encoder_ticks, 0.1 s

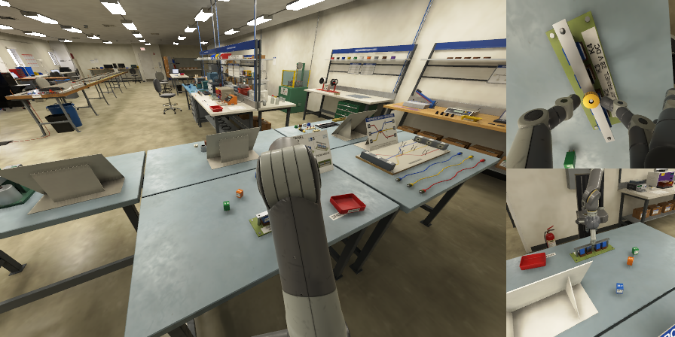R joints -18 28 -36 95 -3 75 144, 609 -86 100, 0 0 -100, -99 14 0, 35, tips 0 -30 175, 30 125 157, 0 28 178, -30 123 159. Torso joints 675. Base. Camera 28 143 696, 83 -13 -54, -15 -99 0
1838,2363,1637,3126,2014,2900,3688,35,0,-30,175,30,125,157,0,28,178,-30,123,159,675,0,0,2048

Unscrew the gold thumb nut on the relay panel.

1790,2383,1568,3128,2054,2908,3932,35,0,-31,175,30,125,157,0,28,178,-30,125,156,675,0,0,2048
